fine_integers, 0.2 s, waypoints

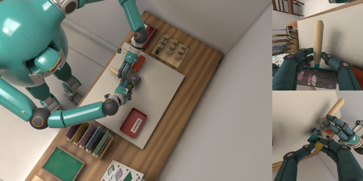R 468 222 131, -17 73 -66, -72 37 59, 11, tips 0 -14 144, 12 14 146, -12 13 145. L 387 257 76, 19 -71 -67, -14 66 -74, 15, tips 0 16 145, 12 -17 146, -12 -17 146. Base. Camera 740 -150 1412, -17 28 -94, 72 69 7
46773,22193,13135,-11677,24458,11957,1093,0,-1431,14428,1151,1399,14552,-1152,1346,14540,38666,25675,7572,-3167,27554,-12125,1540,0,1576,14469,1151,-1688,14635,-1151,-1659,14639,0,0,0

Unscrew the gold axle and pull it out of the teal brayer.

46769,22190,13233,-16353,19893,10411,0,0,276,13626,1151,4,13953,-1152,47,13941,38699,25702,7654,-3175,27534,-12113,88,0,-1063,13143,1152,615,13630,-1151,804,13461,3,-3,0
